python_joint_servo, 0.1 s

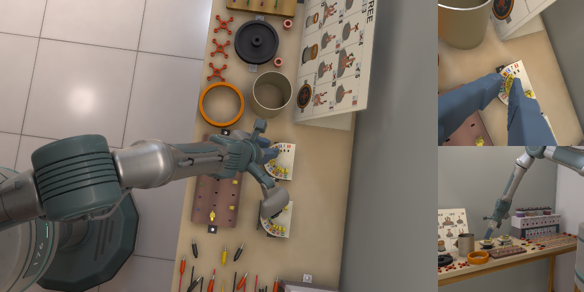R joints -25 58 92 36 -2 115, 685 296 91, 48 20 -85, 73 -62 27, 15. Torso joints 380. Base. Camera 559 135 1301, 0 13 -99, 99 13 1
arm.servo_j([-0.432, 1.006, 1.614, 0.632, -0.037, 2.002])
arm.gripper.move(0.015)
torso.move(0.380)
base.move(0.000, 0.000, 0.000)

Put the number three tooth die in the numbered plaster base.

arm.servo_j([-0.401, 0.990, 1.622, 0.953, 0.119, 1.575])
